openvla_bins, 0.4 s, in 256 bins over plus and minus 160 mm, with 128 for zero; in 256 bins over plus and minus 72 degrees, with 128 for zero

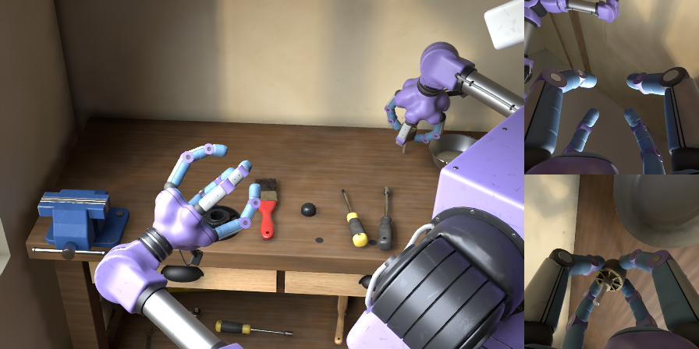R 377 -113 1849, -9 51 85, -53 70 -48, 39, tips 0 -28 177, 29 1 178, 0 30 178, -29 0 177. L -48 -4 1305, 70 -64 31, -31 12 94, 72, tips 0 45 179, 45 0 179, 0 -46 179, -45 0 178. Camera 1066, 0 -81 -58

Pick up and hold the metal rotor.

120 82 82 124 117 128 31 128 128 128 128 128 128 128 128 128 128 128 128 128 128 128 128 128 128 94 128 128 128 128 128 128 128 128 128 128 128 128
